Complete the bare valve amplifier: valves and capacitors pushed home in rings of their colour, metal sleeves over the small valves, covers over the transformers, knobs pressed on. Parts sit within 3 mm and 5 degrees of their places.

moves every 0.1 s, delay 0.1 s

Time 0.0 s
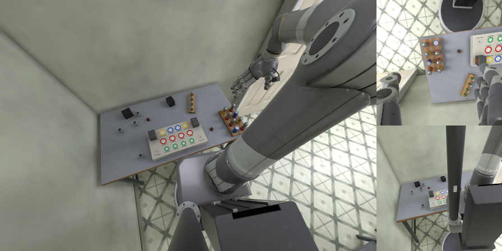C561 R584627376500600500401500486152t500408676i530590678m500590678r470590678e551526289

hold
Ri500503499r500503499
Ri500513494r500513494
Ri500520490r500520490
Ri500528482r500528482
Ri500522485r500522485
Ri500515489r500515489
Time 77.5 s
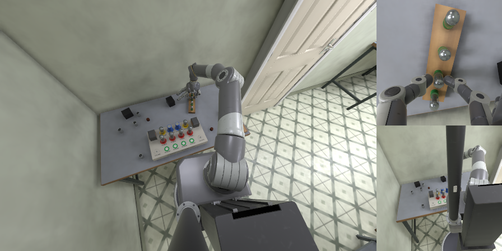C561 R508720446496600500401496490020t500475675i530625656m500519678r470625657e546605366

Rt500500501i500499501m500498499r500499501
R500498500t500502499i500495505m500494497r500495505
R500489500i500493506m500494497r500493506
R500476498t500505498i500493506m500493498r500493506e508485496
R498462489500499500500i500493506r500493506e511470492
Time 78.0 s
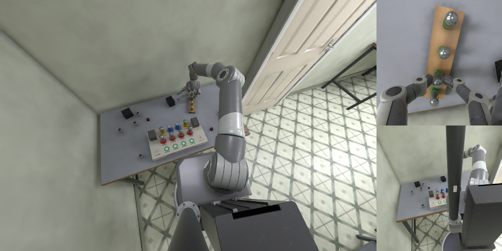C561 R508717446496600500401496490017t500476676i530620661m500516677r470620661e546603365

R495453479500498500500i500492506r500493505e513457487
R490456465499497500500e513452483
R487465454499496500500i500498502r500498502
R485473448499495500500i500498501r500496502
R485478445499495500500
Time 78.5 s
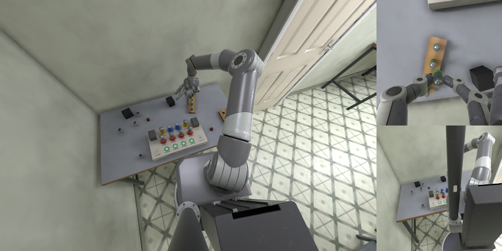C561 R504697431496600500401496486016t500477676i530612667m500516678r470612667e553581358

R484483443499495500500
R484486442498495500500i500497502r500496502e505470478
R484487442498495500500i500496502e504473479
R484488442499495500500
R483488442499495501500
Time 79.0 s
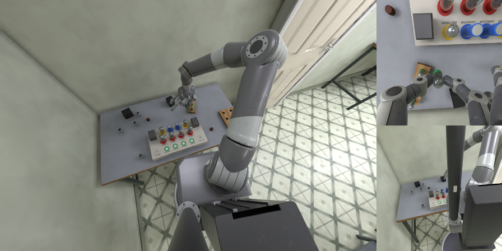C561 R494686397496600500403496476016t500477676i530607670m500516678r470606670e556561344

R483488442498495501500i500499501r500499501
R484488442499494500500
R484489442499494500500e493479478
R483491442499495500500e493482480
R484494442499495500500
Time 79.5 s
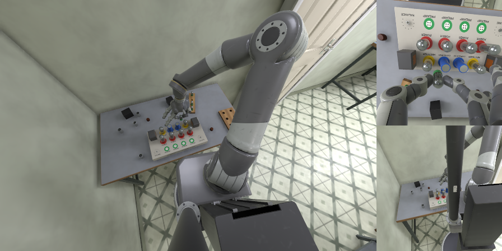C561 R484680365496600500406496466016t500477676i530606671m500516678r470605671e552546331

R484501443498495500500
R484510444498495500500
R486523452499496500500
R489534462499496501500e473512520
R492543475499497501500e471522531
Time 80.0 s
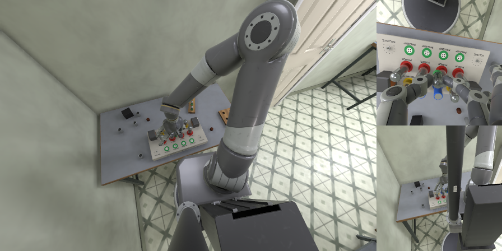C561 R476686336497600499409497458015t500477676i530606671m500516678r470605671e541539326

R497548488e465526532
R499541495e469523525
R499529499
R501515500
R501504500
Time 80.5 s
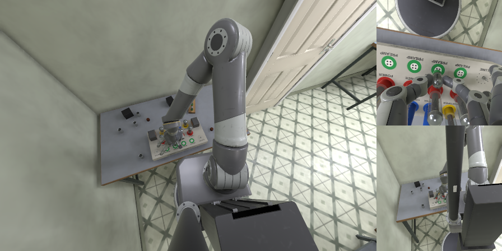C561 R474708331496600498410495456015t500477675i530606671m500515678r470605671e525552340

hold
hold
Rt500505498i500500499m500494498r500501499
R498500500t500512496i500502499m500483493r500502499
R497501500500500501500t500521491i500500499m500470485r500501500
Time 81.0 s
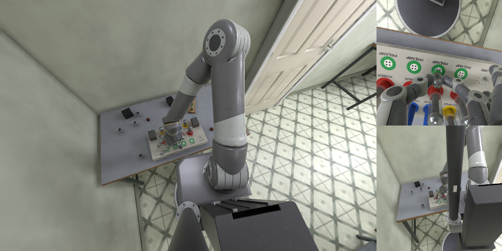C561 R474708331496600498410495456013t500478675i530605671m500515678r470605671e524552341

R498503500t500525489i500496502m500464480r500496502
R499504500i500494503r500494503
R500505500t500524489i500492504m500464480r500494503
R500506500i500493504r500493503
R500505500i500494503r500494503
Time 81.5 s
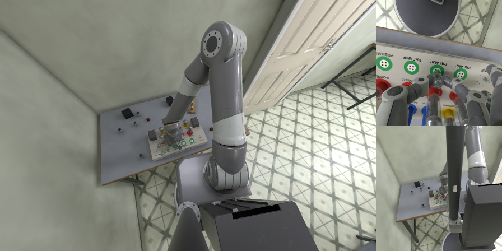C561 R473710331495600498410495456010t500480675i530600674m500514677r470601673e523553342

R500505500
R500507501
R500509501
R500510501
R501511500m500462479r500499500
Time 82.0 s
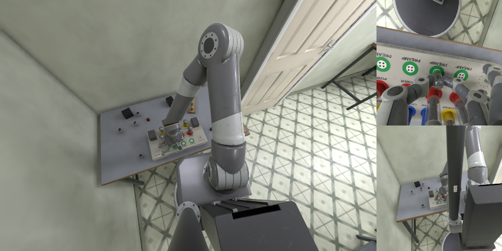C561 R473712331495600498411495456010t500481674i530596676m500515677r470596676e521555343

R501510501499500500500
hold
R500506501
hold
Rt500519492m500466483
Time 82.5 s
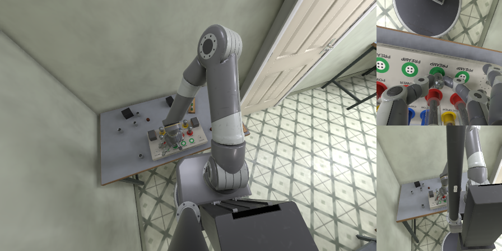C561 R473713331495600497411494455011t500481674i530596676m500515677r470595676e520556344

R499504501t500509497m500485494
R499503501t500500499m500500501
R500502501t500499500m500502500
R499500501t500498500m500502500
R499490500t500497500m500503499
R499477500t500490501i500512494m500512500r500512494
